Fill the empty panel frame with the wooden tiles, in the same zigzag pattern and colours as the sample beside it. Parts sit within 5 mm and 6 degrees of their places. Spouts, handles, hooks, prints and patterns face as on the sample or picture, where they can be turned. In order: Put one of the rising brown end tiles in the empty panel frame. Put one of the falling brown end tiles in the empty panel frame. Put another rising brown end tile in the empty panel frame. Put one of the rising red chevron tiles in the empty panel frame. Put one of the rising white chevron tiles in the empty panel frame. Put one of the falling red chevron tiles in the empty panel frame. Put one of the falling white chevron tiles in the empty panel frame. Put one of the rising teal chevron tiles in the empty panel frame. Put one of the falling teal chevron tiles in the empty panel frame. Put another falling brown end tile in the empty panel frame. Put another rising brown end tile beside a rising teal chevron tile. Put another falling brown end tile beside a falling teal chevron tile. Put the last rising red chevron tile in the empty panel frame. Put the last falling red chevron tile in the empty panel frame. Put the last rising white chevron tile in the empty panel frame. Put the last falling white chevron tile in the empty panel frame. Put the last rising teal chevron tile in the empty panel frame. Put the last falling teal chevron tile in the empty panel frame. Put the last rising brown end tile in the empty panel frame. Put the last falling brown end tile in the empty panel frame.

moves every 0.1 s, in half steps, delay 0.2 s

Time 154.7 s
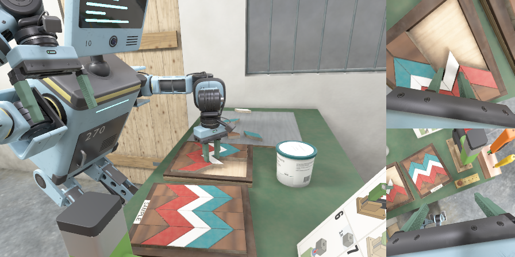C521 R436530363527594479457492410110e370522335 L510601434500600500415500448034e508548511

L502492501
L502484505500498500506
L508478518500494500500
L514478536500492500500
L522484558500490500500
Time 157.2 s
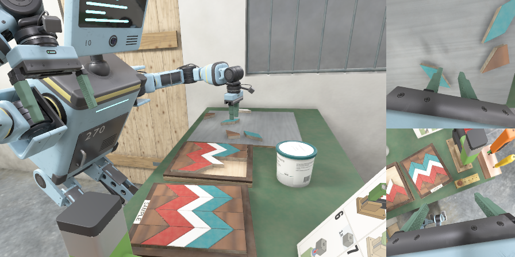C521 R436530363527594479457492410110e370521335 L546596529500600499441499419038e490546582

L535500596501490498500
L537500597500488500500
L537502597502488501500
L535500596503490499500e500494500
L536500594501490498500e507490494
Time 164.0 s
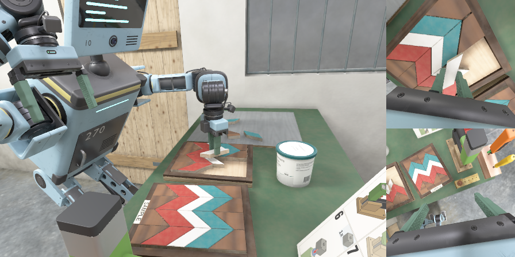C521 R436530363527594479457492410110e370521335 L512595434500600501543501410026e507545511

L486508464500490500500
L494506483
L499504493
hold
hold
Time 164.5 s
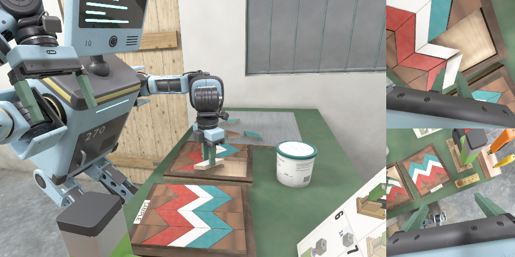C521 R436530363527594479457492410110e370522335 L507597421500600500552501414026e504545498

hold
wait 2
L502502501
L502506501500498500500
L501508503
L499510502
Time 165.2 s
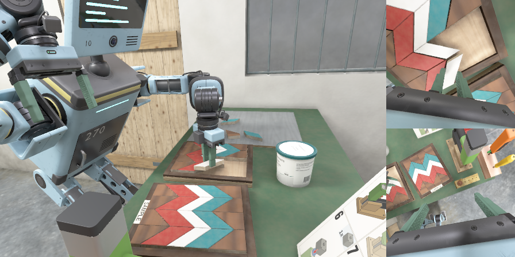C521 R436530363527594479457492410110e370522335 L507597420500600500552500414026e504545497

L500512500
L499510502
L499508504
L499508504
L499508502
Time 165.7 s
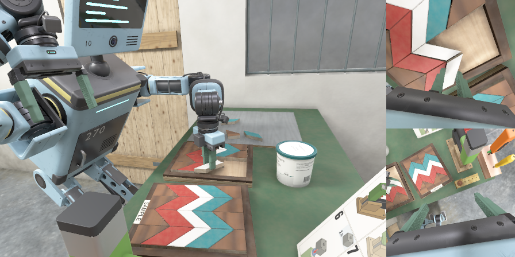C521 R436530363527594479457492410110e370522335 L507600421500600500552500415026e504547498

L500506500
hold
hold
L500500500
L500500500500500500507
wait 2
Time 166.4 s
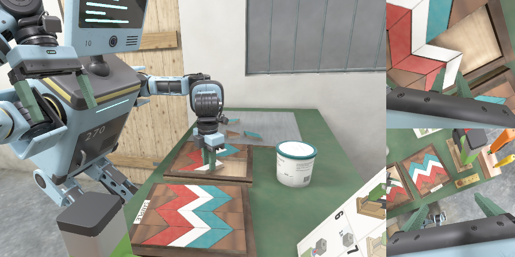C521 R436530363527594479457492410110e370522335 L507601421500600500552500415026e504548498

hold
L500498500
L500492500
L502484505498502499513
L506478517500504500500
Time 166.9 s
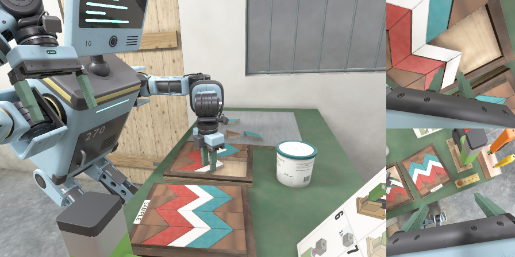C521 R436530363527594479457492410110e370522335 L507601421500600500552500415033e504547498

L510478534500506500500
L517484559500508500500e517488559
L524490579500510500500e520488575
L527496588500510500500
L527498593500510500500
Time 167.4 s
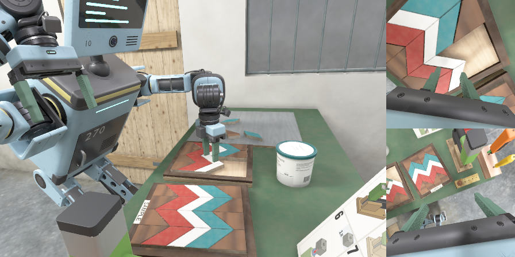C521 R436530363527594479457492410110e370522335 L510596431500600500548500412046e506545506

L528500597500510500500
L529500595502510501500
L529502594502510501500e496498585
L529500595500510500500e491494587
L529500595500510500500
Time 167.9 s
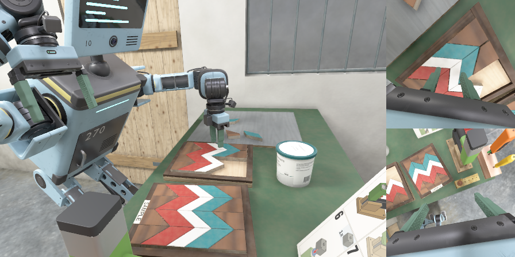C521 R436530363527594479457492410110e370522335 L517596453500600500540499408046e509545531

L529500595502510501500
L529500595502508501500
L529500595500508500500
L529500594500510500500
L529500595500510500500e467496571
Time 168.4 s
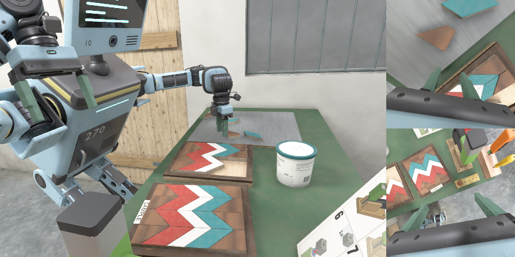C521 R436530363527594479457492410110e370521335 L526596482500600500531500405046e505546554

L529500595502510501500
L529498595502510501500
L529500595500510500500
L529500595500508500500
L529500594501508498500
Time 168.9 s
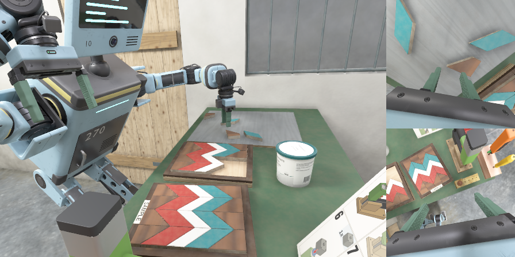C521 R436530363527594479457492410110e370522335 L533596508500600500521500402046e496546573

L529502594501510498500
L525508588502510501500
L523514576502508501500e474494528
L517518554500508500500e483498517
L512518535500506500500
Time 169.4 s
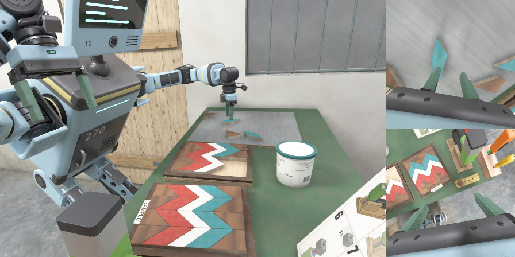C521 R436530363527594479457492410110e370522335 L541597532500600500513500401046e486547586

L506516517
L502510505
hold
L500502500
hold
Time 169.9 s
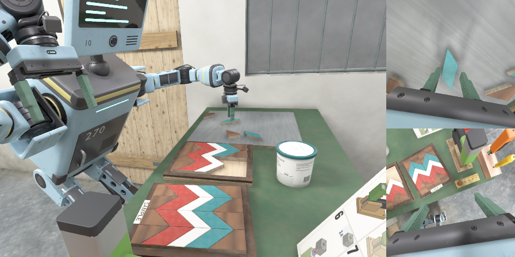C521 R436530363527594479457492410110e370521335 L543601539500600500510500400046e484547588

L500500500500502500500
hold
hold
L499508504
L498516506500502500500
L499518504
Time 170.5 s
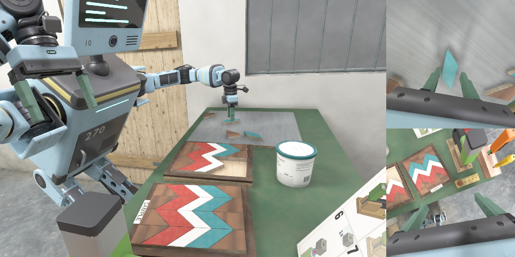C521 R436530363527594479457492410110e370521335 L543601539500600500509500400046e484548588

L499514502
L500508500
hold
hold
L500500500500500500486
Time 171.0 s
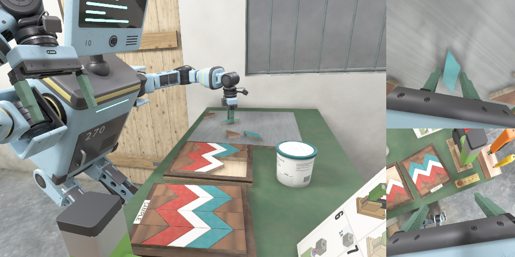C521 R436530363527594479457492410110e370521335 L543604540500600500508500400046e483548589

hold
hold
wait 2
L500490500500500500497
L500480500500500500497
L500468496500504500497
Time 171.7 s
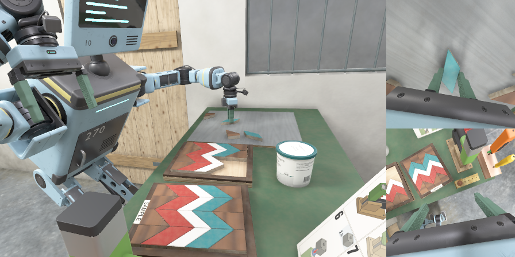C521 R436530363527594479457492410110e370521335 L543604540500600500508500400035e483548589

L498464488500508500500
L495468470500516500500
L490478449500522500500
L486486423500526500500e529490471
L484492405500528500500
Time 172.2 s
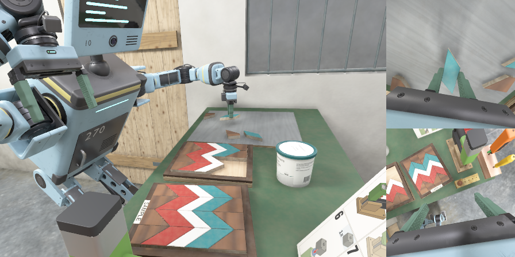C521 R436530363527594479457492410110e370521335 L542596535500600500499500400034e484547588

L483496396500528500500
L482500396500526500500
L481502397500526500500
L482500396497526501500
L481500397497526501500e539496429
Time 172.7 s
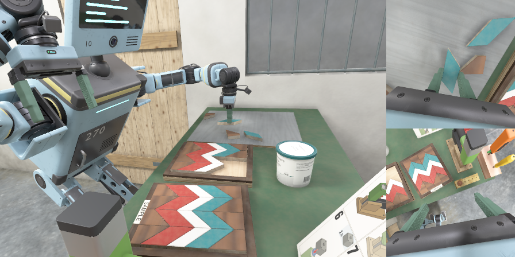C521 R436530363527594479457492410110e370522335 L538595512500600500477500403034e494546576

L481500397500526500500e536494426
L482500396500528500500e533492418
L482500396500528500500
L481502397498526499500
L482502400498526499500
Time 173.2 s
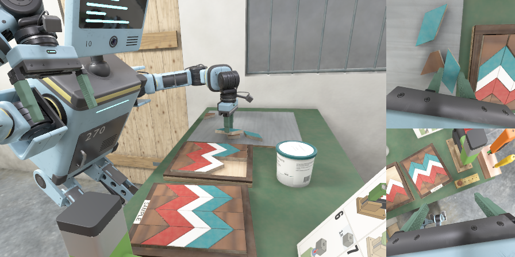C521 R436530363527594479457492410110e370522335 L532594481500600500451500413034e505545556

L483498396498526499500
L482500396500526500500e509494407
L481500397500526500500
L483500398500528500500
L484502405498528499500
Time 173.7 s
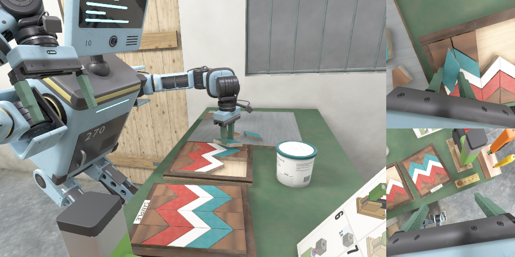C521 R436530363527594479457492410110e370521335 L527595454500600500431500428034e509545532

L485508419498526499500
L490508440498522499500
L492508460500516500500
L497506481500510500500
L498504495
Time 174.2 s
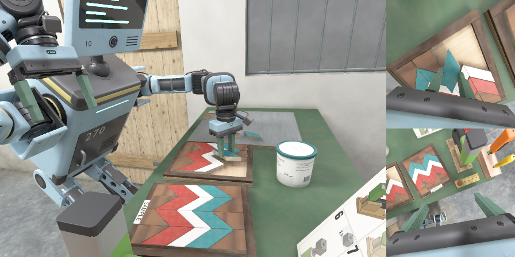C521 R436530363527594479457492410110e370522335 L523596432500600500416500446034e507546509

L500502500
hold
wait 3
L500502500
L501506498
L500508496e498496499
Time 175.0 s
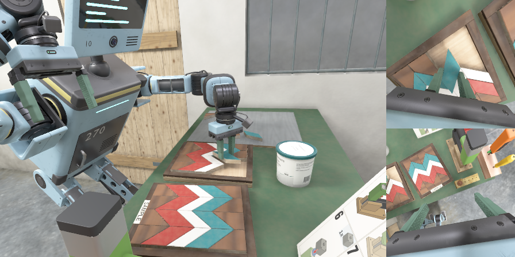C521 R436530363527594479457492410110e370522335 L523597431500600500415500448034e507547506

L499510497
L498510499
L497510503
L493504506
L491504505
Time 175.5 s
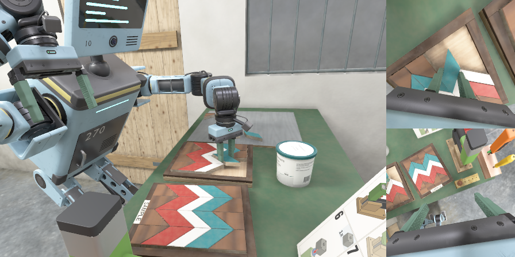C521 R436530363527594479457492410110e370522335 L522599430500600500415500448034e506547506

L494506504
L499508502
hold
L500502500
hold
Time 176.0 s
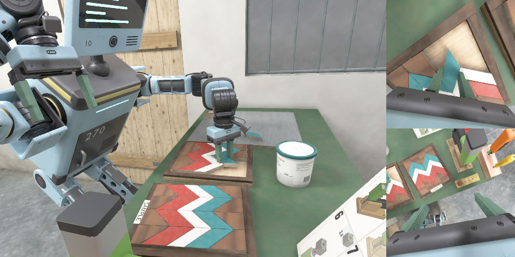C521 R436530363527594479457492410110e370522335 L521601431500600500415500448034e507548507

hold
hold
L500500500500500500507
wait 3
L500498500
L502492501
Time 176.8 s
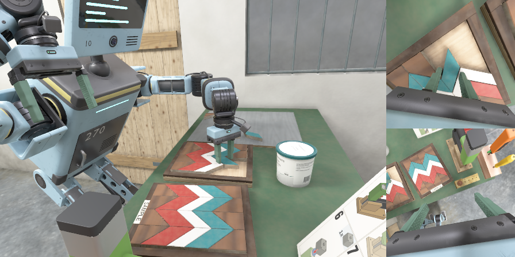C521 R436530363527594479457492410110e370522335 L521601431500600500415500448041e507548508

L502484505500500500505
L510478517500496500500
L520478530500492500500
L534486548500492500500
L544492567500490500500
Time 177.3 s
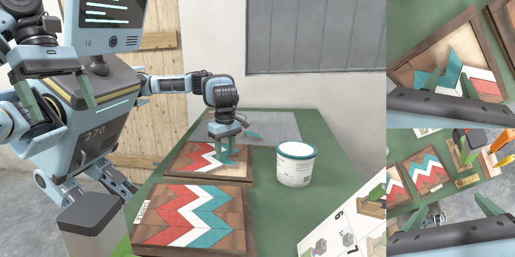C521 R436530363527594479457492410110e370522335 L523597434500600500416500446046e507546509

L550496578500490500500e509494564
L553498582500490500500e506494567
L556500581500490500500e503498564
L555502583500490500500e501500556
L555500583502490501500
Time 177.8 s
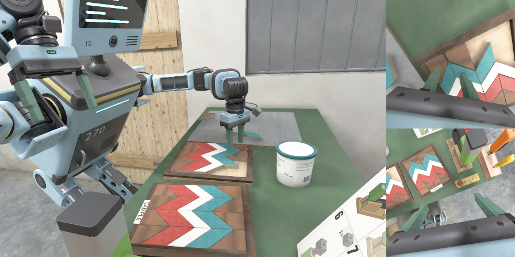C521 R436530363527594479457492410110e370522335 L536596453500600499421500439046e509545524

L555498583501490498500
L555502583501490498500
L555502583500490500500
L549508576500490500500
L544514567500490500500e498500527
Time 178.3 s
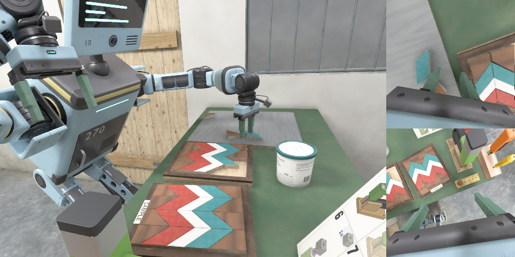C521 R436530363527594479457492410110e370521335 L551596475500600500427500432046e509546539

L533518548502492501500
L520518530500494500500
L510514513
L504510506
hold
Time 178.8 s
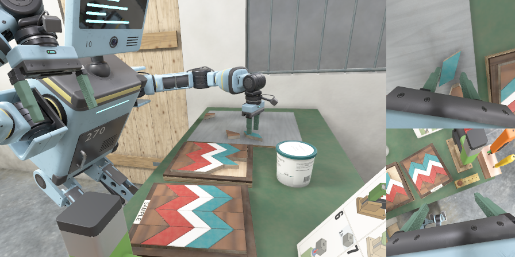C521 R436530363527594479457492410110e371522335 L560600489500600499432500427046e508547546

L500502500
hold
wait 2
L499508502500496500500
L499514504500494500500
L499516504
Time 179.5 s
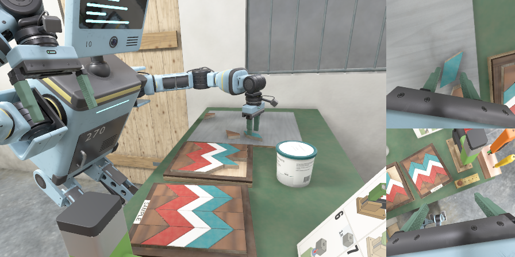C521 R436530363527594479457492410110e370522335 L560601489500600499432500426046e508548546

L500514500
L500510500
hold
hold
L500500500502500501485
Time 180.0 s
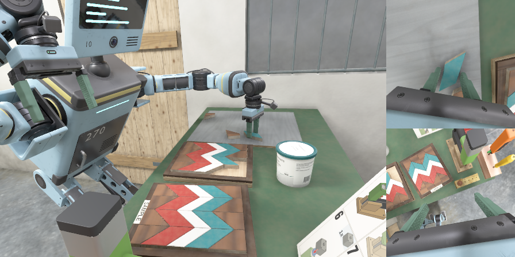C521 R436530363527594479457492410110e370522335 L560604489500600499434500425046e507549547

hold
hold
hold
L500498500
L500490500
L501480498
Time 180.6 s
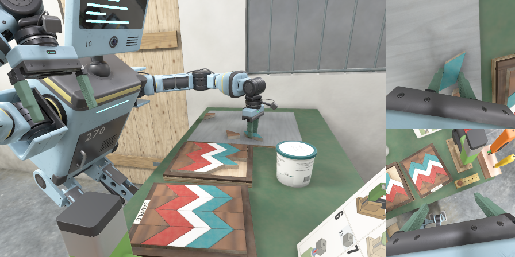C521 R436530363527594479457492410110e370522335 L560604489500600500434500425034e508549546

L500470496498496499500
L495464491500488500500
L486468477500478500500
L475476455500468500500
L463486436500462500500e506488468
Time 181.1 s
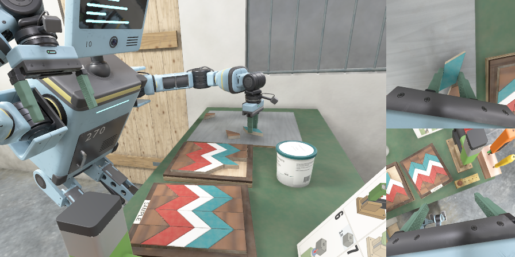C521 R436530363527594479457492410110e371522335 L559598489500600500437500422034e508547546

L456492422500462500500e505490461
L450498415500464500500e505494455
L449502413500462500500
L451502413500462500500
L452498416500462500500
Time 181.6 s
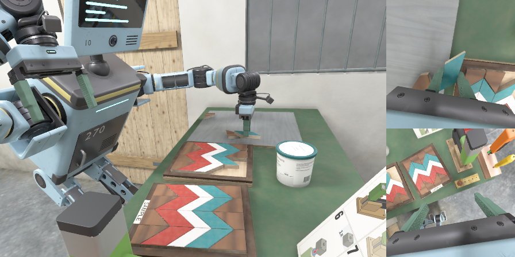C521 R436530363527594479457492410110e370521335 L549595471500600500465500406034e509545537

L450498415500462500500
L450500415500462500500e497494432
L451500413499462502500e493494431
L451500413500462500500e490496429
L450500415500462500500e486498428
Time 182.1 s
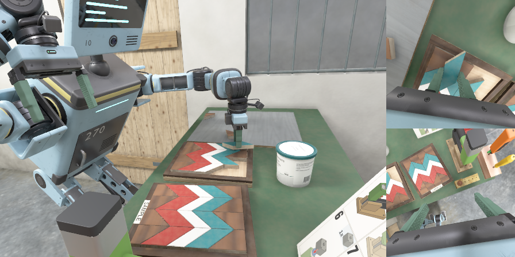C521 R436530363527594479457492410110e370521335 L534595446500600500504500400034e509545521

L452500416500462500500e482498428
L455502424500462500500
L460508432500464500500
L471508449498470499500
L481508467498476499500
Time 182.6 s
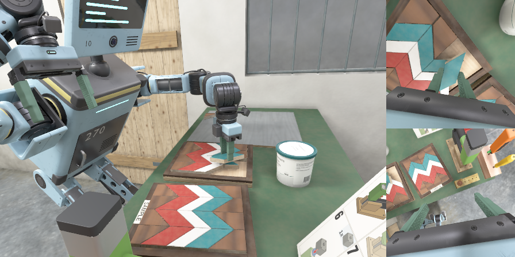C521 R436530363527594479457492410110e370522335 L523595426500600501535501406034e505544501

L491506484500486500500
L498504495500494500500
hold
L500502500
hold
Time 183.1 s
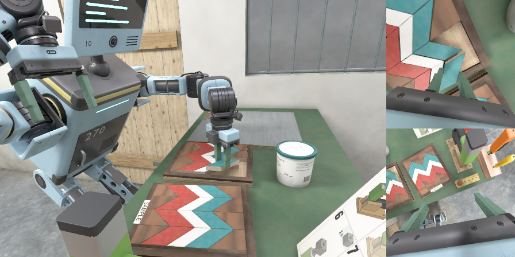C521 R436530363527594479457492410110e370522335 L518597418500600500552500415034e502546493

hold
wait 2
L499504502
L497508501
L500512500
L500512500
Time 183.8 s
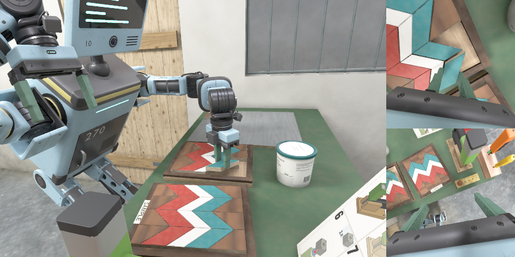C521 R436530363527594479457492410110e370522335 L518598418500600500552500414034e502546494

L499510502
L499508502
L499508502
L500506500
L500504500
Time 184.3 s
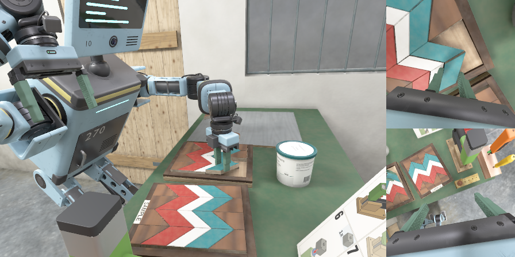C521 R436530363527594479457492410110e370522335 L518600418500600500552500414034e502548494

hold
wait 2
L500500500500500500507
hold
L500500500
L499492502
